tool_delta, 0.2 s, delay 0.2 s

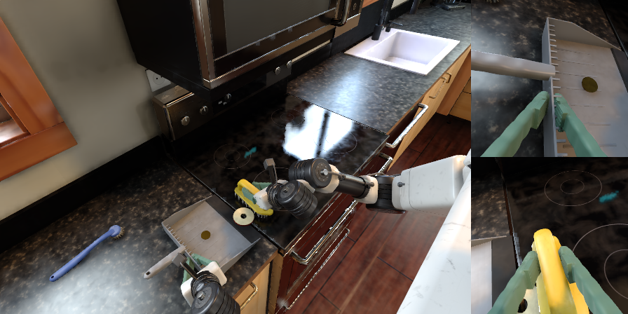R 18 683 565, -43 62 66, 83 0 55, 25. L -159 726 342, -37 63 69, 82 -13 56, 2. Camera 759, -4 68 73, 100 5 0

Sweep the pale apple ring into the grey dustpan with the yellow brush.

R495432489502500499475 L500500499500500500498
